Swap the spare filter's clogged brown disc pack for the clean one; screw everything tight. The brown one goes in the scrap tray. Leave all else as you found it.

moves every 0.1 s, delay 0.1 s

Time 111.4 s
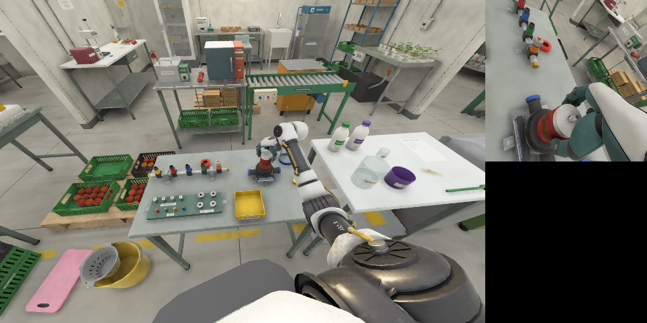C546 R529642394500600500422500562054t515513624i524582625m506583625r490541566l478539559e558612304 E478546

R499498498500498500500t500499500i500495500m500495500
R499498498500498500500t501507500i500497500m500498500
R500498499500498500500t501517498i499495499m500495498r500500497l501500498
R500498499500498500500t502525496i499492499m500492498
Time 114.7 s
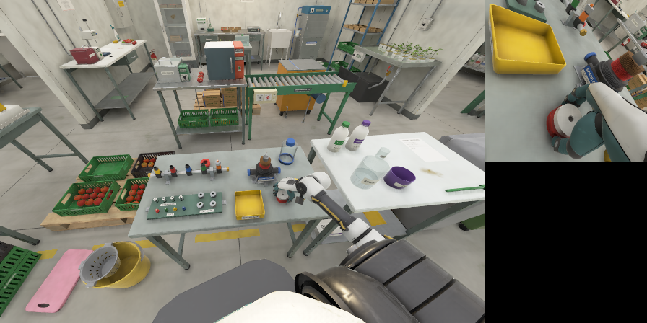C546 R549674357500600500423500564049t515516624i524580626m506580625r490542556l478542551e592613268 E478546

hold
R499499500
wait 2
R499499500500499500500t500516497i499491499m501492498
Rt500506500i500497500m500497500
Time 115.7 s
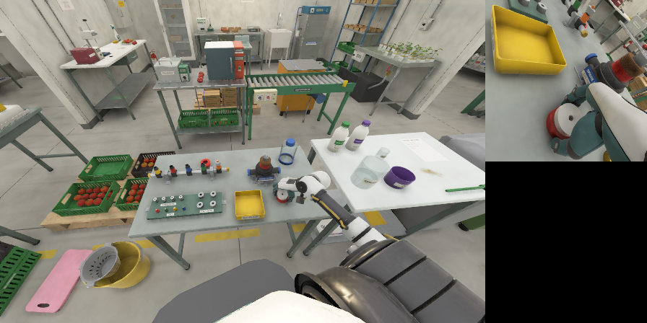C546 R549673357500600500421500562054t515513624i524582626m506582625r490542556l478542551e592613269 E478546

R498463501t500494500i500505500m500504500r500499504l500499503
R496451504i500502500r500498507l500498506
R492445512m500499500r500499504l500500504
R488448519r499500504
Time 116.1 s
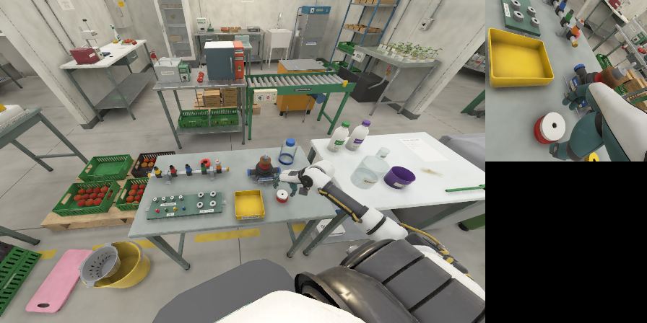C546 R548658359500600500421500562066t515507624i524588626m506587625r490541562l478540556e600604272 E478546

R484450526r500500502l501500502
R482453530500501500500r500500502l500500502
R481456534r500500502
R480459537r500500502l500500501
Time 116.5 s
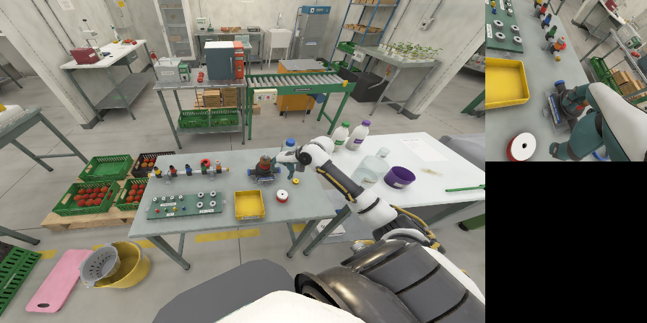C546 R542638369499600500422500562065t515506624i524587626m506587625r490541565l478540558e596603282 E478546

R478463539r500499501
R477468541
R477479540500501499500l501499501
R478493536
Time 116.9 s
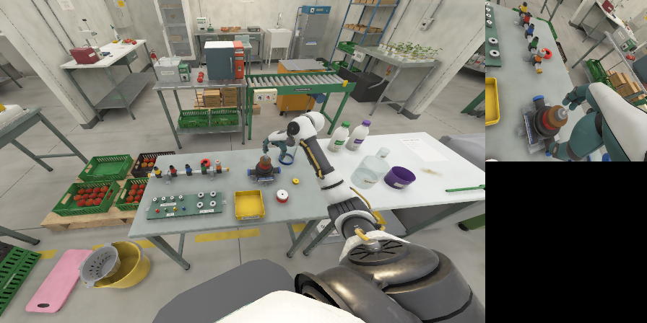C546 R534625386499600499422500563065t515506624i524587626m506587625r490540566l478540559e575609300 E478546

R485516523
R493536511
R499548502
R500546499501501500500
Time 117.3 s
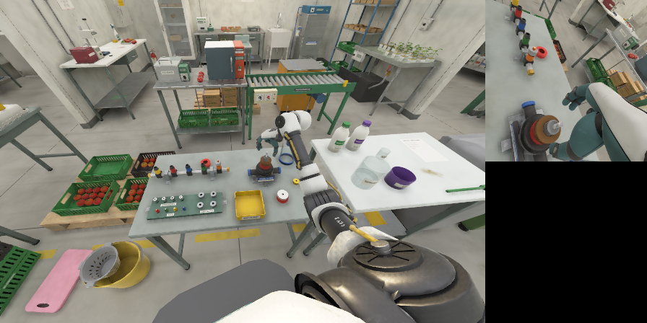C546 R529634394500600499422501563065t515506624i524587626m506587625r490540566l479539560e559609307 E478546

R500535499
R499523499
R499509499
R499502498501500500500
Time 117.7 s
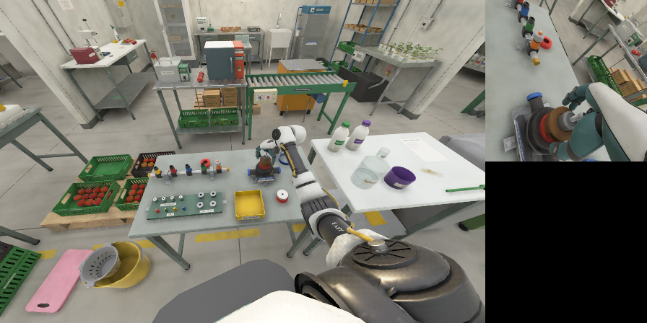C546 R529647395500600499423500564065t515506624i524587626m506587625r490540566l479539560e557613304 E478546

hold
hold
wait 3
R500497498
hold
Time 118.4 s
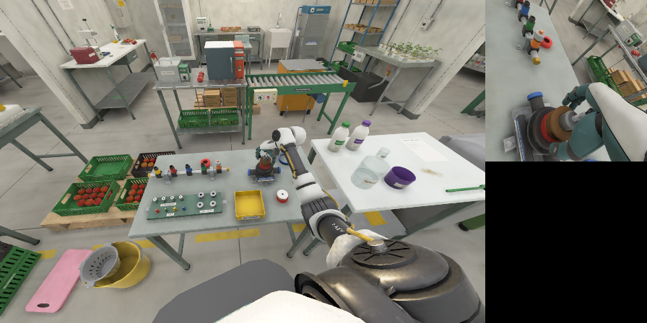C546 R529647394500600500423500564065t515506624i524587626m506587625r490540566l479539560e557614303 E478546

hold
hold
R499498499500499500500t500505500i500496500m501495500
hold
R499498499500498500500i500496500m500495500
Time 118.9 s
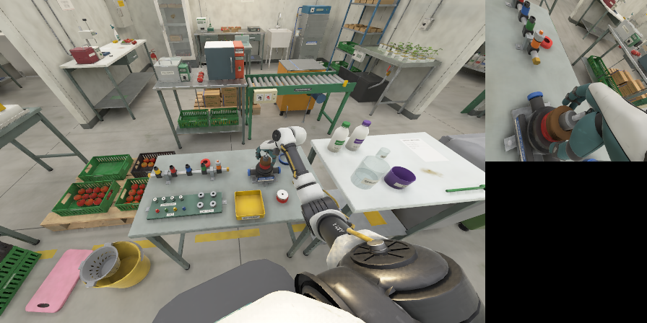C546 R529647394500600500423500563064t515507624i524587626m506586625r490540566l479539560e557614303 E478546

R500498498500498500500t500504500i500496500m500495500
R500498498500498500500t500504500i500495500m500495500
R499498498500498500500t500504500i500495500m500495500
R499498499500498500500t500499500i500495500m500500499
